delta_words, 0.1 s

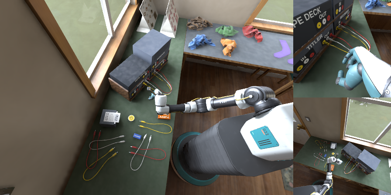R 64 951 532, -48 87 13, 48 14 87, 11, tips 17 29 106, 17 66 108, 6 43 74, -10 40 66, -21 39 60. Base. Camera 1054, 3 88 48, 100 -3 0

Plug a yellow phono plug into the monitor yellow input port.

R left 2 down 7 near 14 tipaway 1 ccw 1 tipright 1 open 1t500500500i499500500m500500500r500500500l500500500 B500500500
